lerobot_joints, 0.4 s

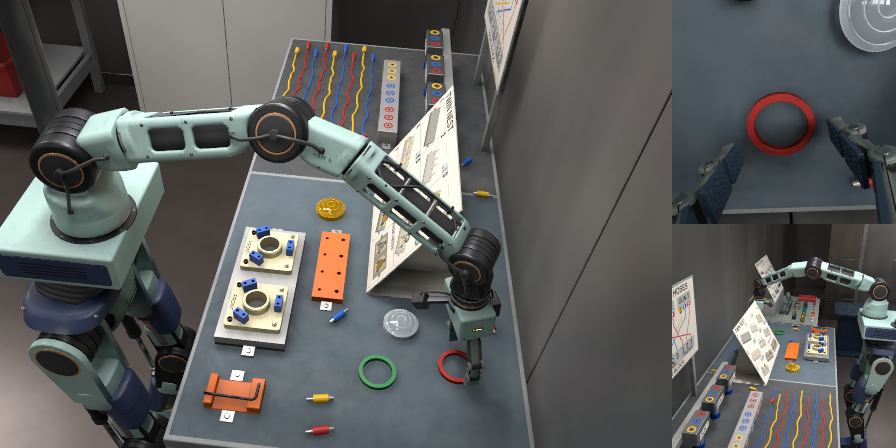R joints -1 71 -26 51 33 57 -38, 726 -97 42, 13 3 -99, -25 97 0, 87. Torso joints 451. Base. Camera 506 -760 1001, -3 71 -70, 99 9 4
{"j1.pos": -1.5, "j2.pos": 71.1, "j3.pos": -25.7, "j4.pos": 51.0, "j5.pos": 32.8, "j6.pos": 56.6, "j7.pos": -38.0, "grip.pos": 63, "t1.pos": 451.1, "forward.pos": 0.0, "left.pos": 0.0, "turn_left.pos": 0.0}

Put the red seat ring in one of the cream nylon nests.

{"j1.pos": -1.6, "j2.pos": 73.1, "j3.pos": -25.6, "j4.pos": 49.8, "j5.pos": 32.5, "j6.pos": 55.6, "j7.pos": -37.4, "grip.pos": 63, "t1.pos": 451.1, "forward.pos": 0.0, "left.pos": 0.0, "turn_left.pos": 0.0}
